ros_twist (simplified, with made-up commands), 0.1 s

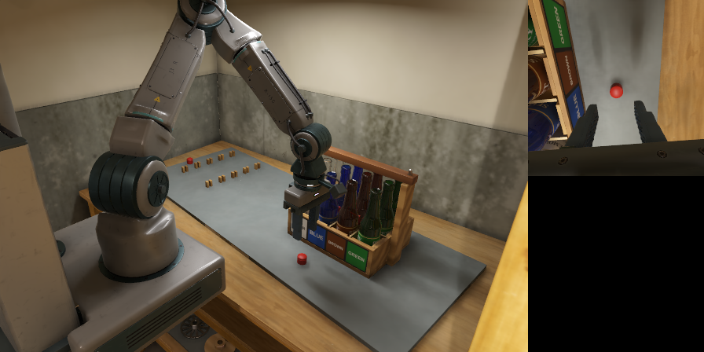R 391 -166 961, 0 1 -100, -100 8 0, 45. Base. Camera -243 -594 1477, 67 59 -44, 66 -75 0

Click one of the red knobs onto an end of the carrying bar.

twist: {linear: {x: -0.004, y: 0.012, z: -0.117}, angular: {x: 0.00, y: 0.00, z: 0.00}}
gripper: {position: 0.045}
cmd_vel: {linear: {x: 0.000, y: 0.000}, angular: {z: 0.00}}
